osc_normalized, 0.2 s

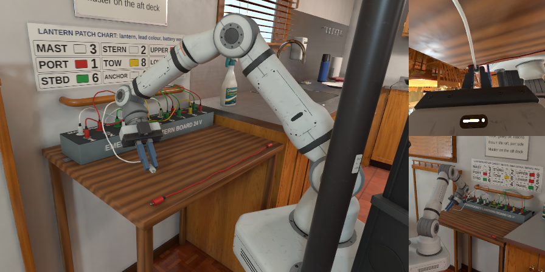R 305 403 58, -71 -15 -69, 20 -98 1, 13. Base. Camera -376 521 392, 87 -35 -33, -35 -93 6

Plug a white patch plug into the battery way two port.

[0.111, 0.007, 0.244, 0.033, -0.198, -0.002, 0.88, 0.000, 0.000, 0.000]
